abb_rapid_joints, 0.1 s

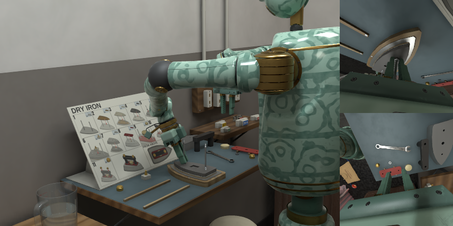R joints 94 61 -92 126 122 -106 21, 377 -248 182, 0 1 -100, 98 -20 -1, 28. L joints 95 9 -121 73 -80 82 -141, 428 41 54, -39 -7 -92, 19 -98 0, 12. Torso joints 373. Base. Camera -249 1285 525, 49 -84 -21, -87 -50 -3
T_ROB_R: MoveAbsJ [94.4,60.9,-91.5,126.2,122.5,-106.3,20.7], vmax, fine, tool0;
T_ROB_R: g_MoveTo 28.5;
T_ROB_L: MoveAbsJ [94.8,8.8,-121.3,73.2,-79.9,82.0,-141.0], vmax, fine, tool0;
T_ROB_L: g_MoveTo 12.3;
Set_torso [373.1];
Set_base [0.0,0.0,0.0];

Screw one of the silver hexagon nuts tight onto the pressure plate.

T_ROB_L: MoveAbsJ [95.0,8.9,-121.3,73.7,-80.2,81.5,-140.4], vmax, fine, tool0;
T_ROB_L: g_MoveTo 23.3;
